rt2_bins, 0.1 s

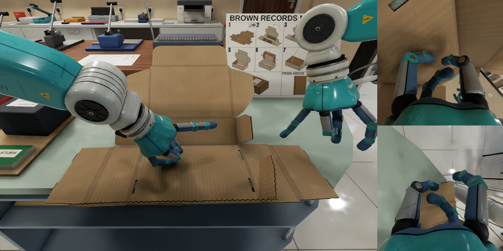R 440 -279 817, -33 -31 -89, -71 71 1, 0, tips 0 -12 120, 39 0 123, 0 -17 87, -95 0 110. L 450 26 763, 26 -51 -82, 92 38 5, 0, tips 0 12 119, 22 0 120, 0 17 87, -98 0 107. Base. Head 1 35. Camera 164 2 1049, 81 2 -58, 3 -100 0

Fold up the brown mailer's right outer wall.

0 114 131 127 137 119 125 255 128 128 128 128 128 128 128 128 128 128 128 128 128 128 128 128 128 128 254 128 128 128 128 128 128 128 128 128 128 128 128 128 128 128 128 128
